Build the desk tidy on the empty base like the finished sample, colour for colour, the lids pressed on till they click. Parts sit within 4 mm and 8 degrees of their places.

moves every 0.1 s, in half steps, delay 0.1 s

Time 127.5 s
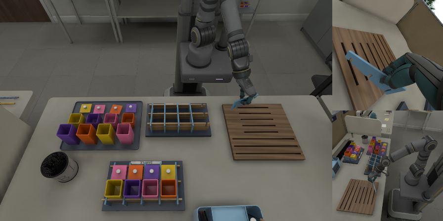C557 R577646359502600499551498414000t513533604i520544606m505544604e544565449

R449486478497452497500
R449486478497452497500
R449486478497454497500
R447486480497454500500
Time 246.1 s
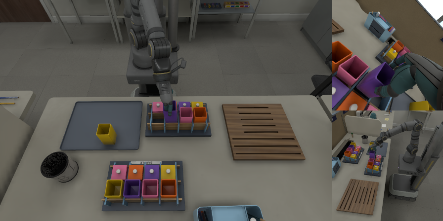C557 R502636343511599500501500400029t512510604i512566605m506538553e471565440

R508510501499500508500
R507510502499500508500
R504510502
R503512503500500506500
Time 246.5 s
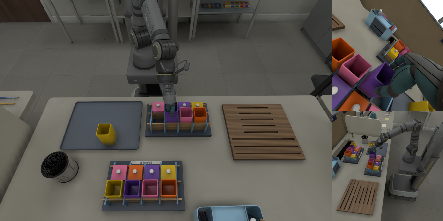C557 R503638343505600500501500400029t512510604i512567605m506538553e472565439

R501512502500500506500
R501514502
R500514500
R500514500
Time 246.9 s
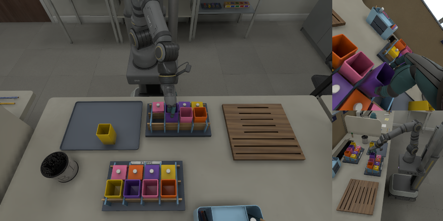C557 R504641343503600500501500400029t512510604i512567605m506538553e473566438

R500512500
R500512500
R500512500
R499514498
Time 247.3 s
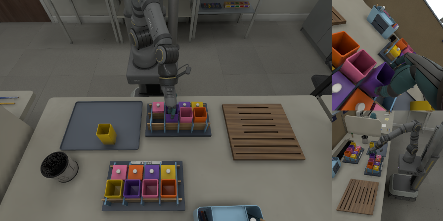C557 R504643343503600500501500400029t512510604i512567605m506538553e473566437

R499514498
R497514500
R498514501
R500514500
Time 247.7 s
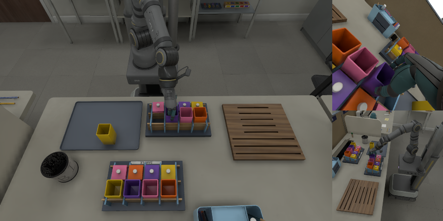C557 R504646344502600500501500400029t512510604i512567605m506538553e474566436

R500512500
R499512498
R499510498
hold
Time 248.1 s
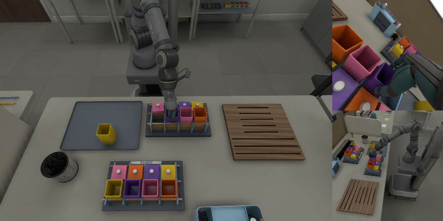C557 R504648343502600500501500400029t512510604i512567605m506538553e474566435

hold
Rt501519497i503480496
Rt500509499i501491499
Rt500499500i499500500
Rt500499500i499501500
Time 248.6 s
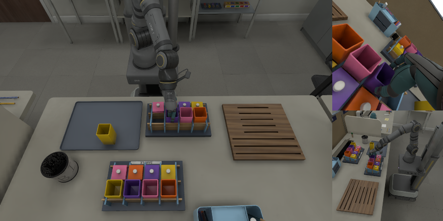C557 R504648343503600500501500400030t512510604i512567605m506538553e474566435

Rt500499500i500501500
Rt500498500i500502500
Rt500496500i500503500
Rt501493500i501507500m500499504
Rt501495500m500499506
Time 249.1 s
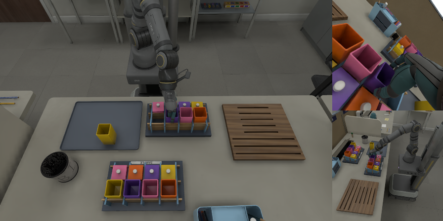C557 R504648343503600500501500400036t512506604i512571605m506538553e474566435

Rt501498500m500499506
Ri500501500m500500505
R497480500
R496456498m500500502
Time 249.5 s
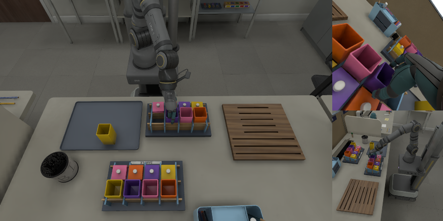C557 R504648343502600500501500400041t513503604i513576605m506536561e474566435

R479438494501500502500
R457436487
R425450481
R398468472
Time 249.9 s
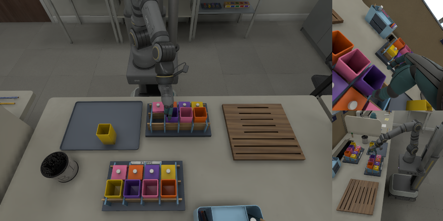C557 R498637342502600500501500400041t513503604i512576605m506536562e471565439

R380484470
R375494467498500501500
R373500468
R372502466500500503500
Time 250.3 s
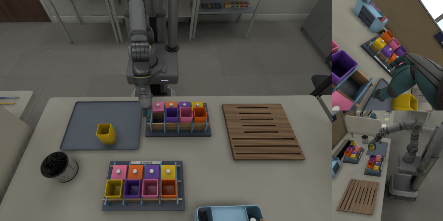C557 R479635337502600500501500400041t513503604i512576605m506536562e469565438

R372502466
R372502466
R373504468e493514450
R375504467e488518444
